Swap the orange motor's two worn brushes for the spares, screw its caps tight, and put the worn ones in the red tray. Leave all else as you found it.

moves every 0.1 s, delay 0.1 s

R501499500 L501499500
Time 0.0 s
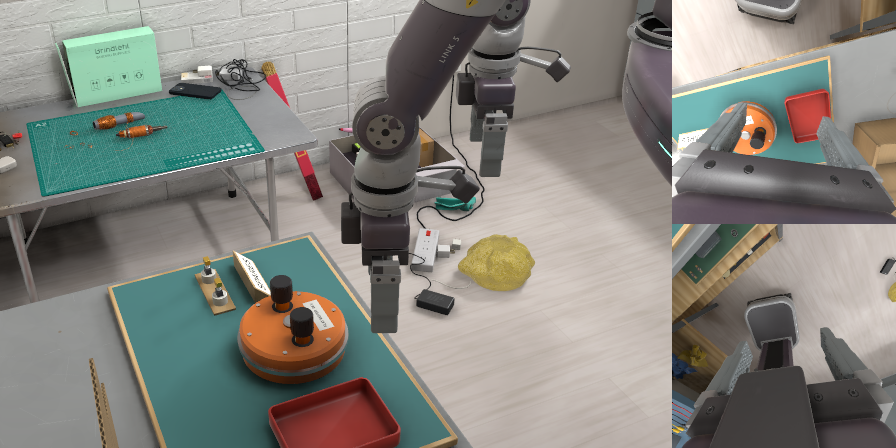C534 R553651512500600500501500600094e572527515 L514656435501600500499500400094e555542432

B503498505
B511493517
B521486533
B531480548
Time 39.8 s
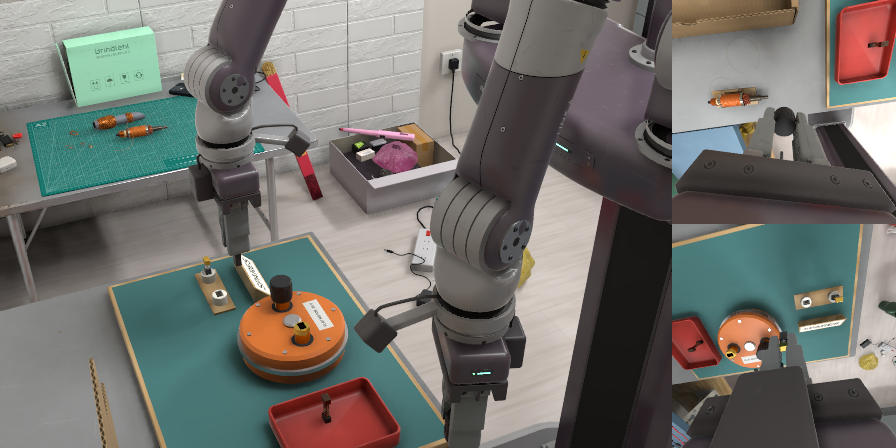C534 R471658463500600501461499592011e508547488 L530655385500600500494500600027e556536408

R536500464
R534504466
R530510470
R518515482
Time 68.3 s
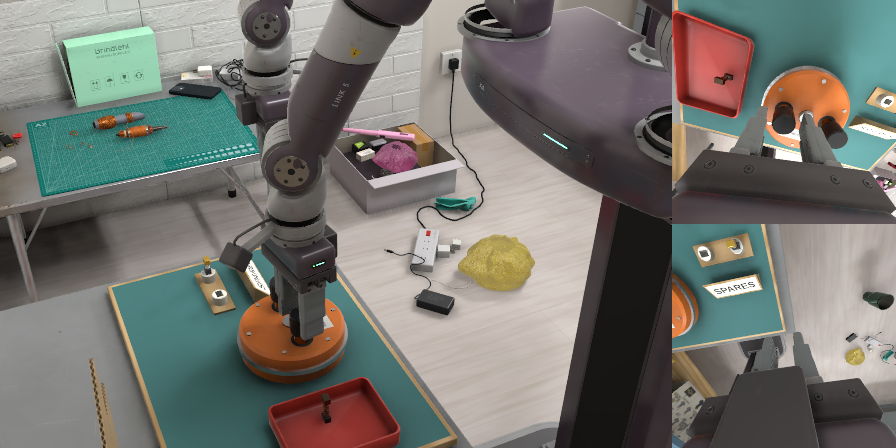C534 R477658516500600500460500592026e503536520 L490670446500600500448500585044e529554445

L492479521500518500500
L487489529500525500500
L486498533500528500500
L488503527500524500500
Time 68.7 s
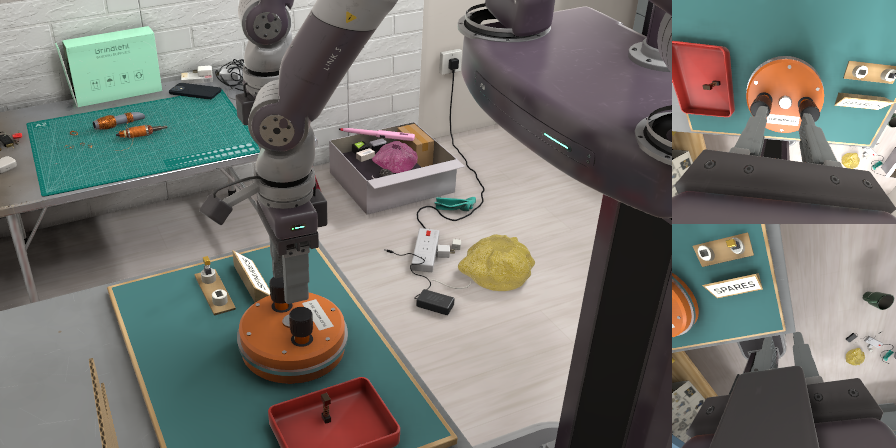C534 R477658516500600500460500592026e503536520 L485665457501600500478501597044e529553452

L492502519500516500500
L497500509501508501500
hold
hold
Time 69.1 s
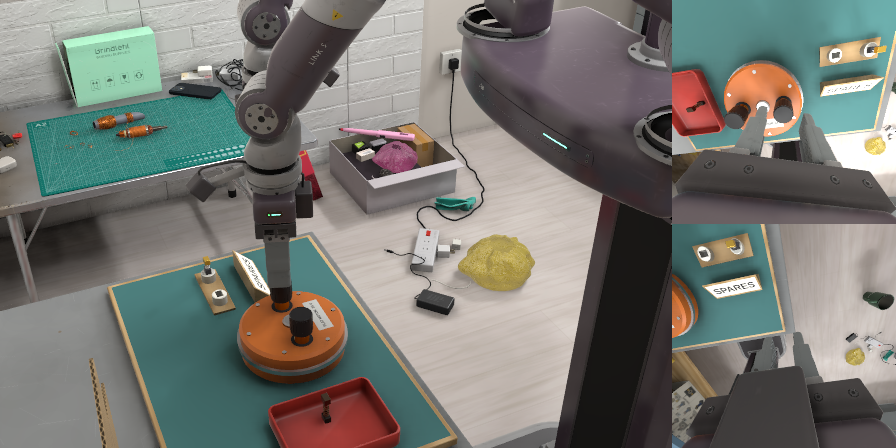C534 R477658516500600500460500592026e503536520 L482666462500600500493500600044e528555454

hold
L502508500500500500497
L502516500500500500497
L502518500
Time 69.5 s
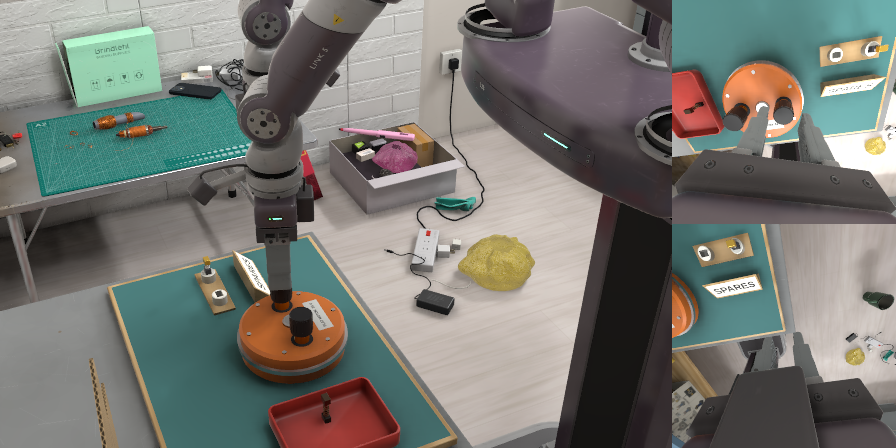C534 R477658516500600500460500592026e503536520 L483669462500600500493500600041e528558455

L501515499
L501508499
hold
L501499500
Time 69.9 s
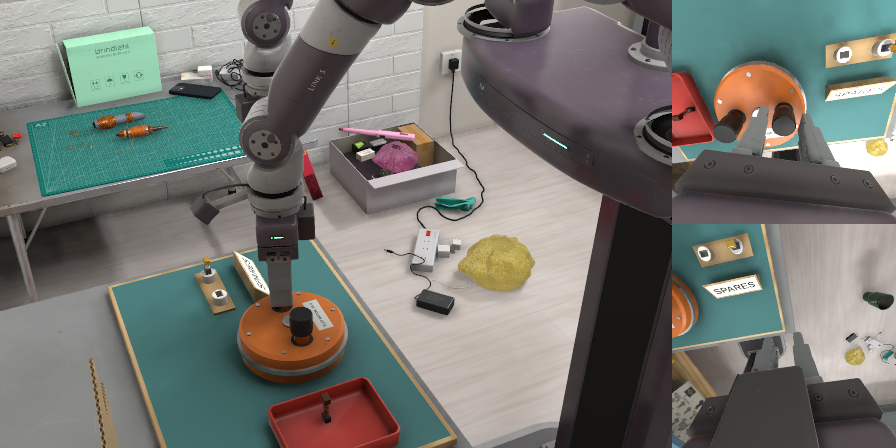C534 R477658516500600500460500592026e503536520 L483673462500600500493500600041e527561455

L501499500500500500460
hold
hold
hold
hold
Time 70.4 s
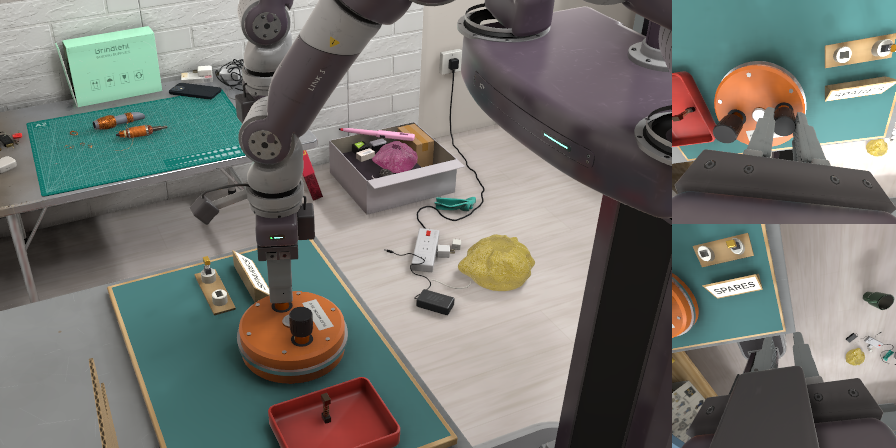C534 R477658516500600500460500592026e503536520 L483673462500600500493500600027e526561455

hold
L501499500500475500500
L501499500500450500500
L501499500500438500500
L501499500500438500500
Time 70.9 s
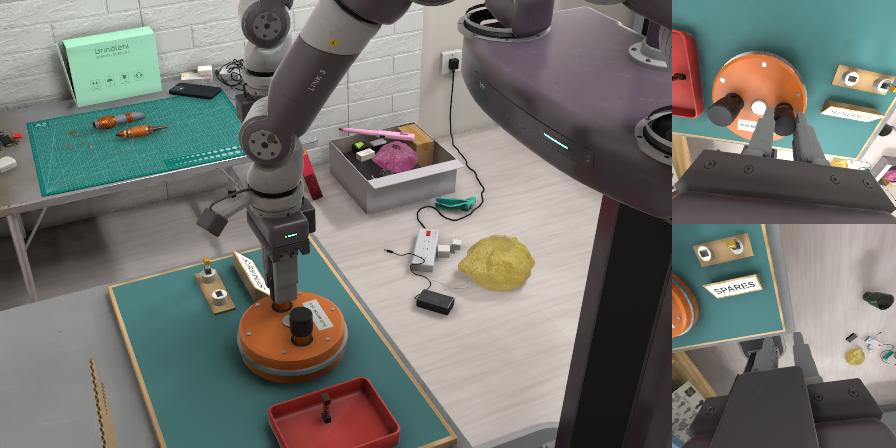C534 R477658516500600500460500592026e503536520 L483673462500600500440500580027e526561455

L501499500500438500500
L501499500500439500500
L501498500501439500500
L501498500501438500500
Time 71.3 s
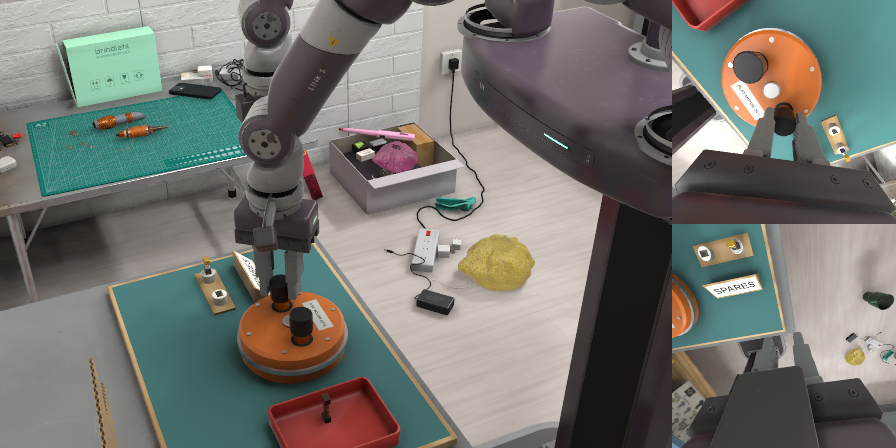C534 R477658516500600500460500592026e503536520 L483673462500600500400500503027e527561455

L501498500500438500500
L501498500500438500500
L501498500501439500500
L501498500501438501500
